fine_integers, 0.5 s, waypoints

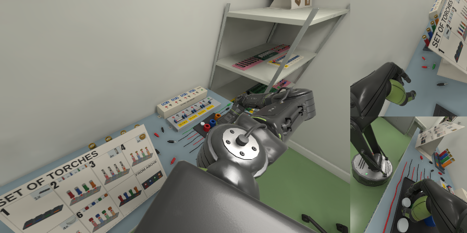R 63 -625 19, 0 1 -100, 49 87 1, 21, tips 15 28 124, 24 64 125, 7 64 125, -10 40 65, -21 39 59. L 556 194 232, 0 0 -100, -50 87 0, 13, tips 15 -27 124, 15 -66 125, 7 -44 74, -10 -40 66, -21 -39 60. Base. Head -59 44. Camera 63 -72 623, 37 -62 -70, -86 -51 0
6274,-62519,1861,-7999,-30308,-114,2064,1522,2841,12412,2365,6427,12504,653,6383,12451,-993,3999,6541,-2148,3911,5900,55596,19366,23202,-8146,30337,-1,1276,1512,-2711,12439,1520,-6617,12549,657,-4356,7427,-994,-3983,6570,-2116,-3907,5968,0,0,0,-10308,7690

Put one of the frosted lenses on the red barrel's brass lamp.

6295,-62461,4353,-8000,-30326,-183,252,1678,4738,11853,2165,5127,12104,586,5481,12110,-986,3992,6013,-2036,4012,5491,55599,19362,23207,-8150,30350,-24,1248,1555,-2727,12438,1469,-6574,12534,653,-4370,7435,-998,-3991,6567,-2091,-3898,5973,3,-1,2,-10290,7689
